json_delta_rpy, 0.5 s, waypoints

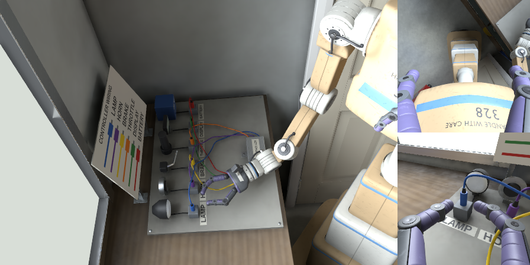R 425 -462 945, 88 -43 -18, -44 -90 -1, 28, tips 0 -23 145, 0 22 146. L 283 -2 1446, 0 0 -100, 0 -100 0, 126, tips 0 75 146, 0 -74 147. Base. Camera 851 -1 2090, -42 -45 -79, -63 77 -10

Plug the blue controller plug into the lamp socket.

{"right": {"position": {"x": -42.1, "y": 21.4, "z": 66.1}, "rotation": {"roll": -0.2, "pitch": -0.4, "yaw": 0.0}, "index": {"index_x": 0.0, "index_y": 0.7, "index_z": 0.0}}, "left": {"position": {"x": 0.8, "y": -0.2, "z": -0.3}, "rotation": {"roll": 0.0, "pitch": -0.1, "yaw": 0.0}}}
